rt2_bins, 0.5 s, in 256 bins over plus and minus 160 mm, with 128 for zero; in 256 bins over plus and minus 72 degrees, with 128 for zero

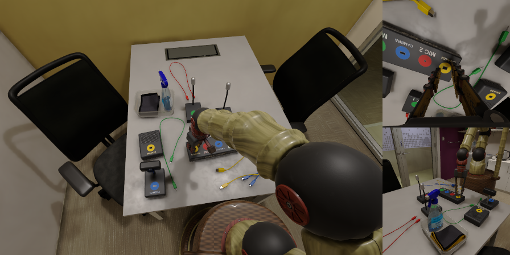R 417 198 80, 11 9 -99, -64 76 0, 28. Base. Head 3 58. Camera 43 197 855, 53 3 -85, 5 -100 0

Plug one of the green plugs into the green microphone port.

0 124 147 129 130 127 187 200 128 128 128 128 128
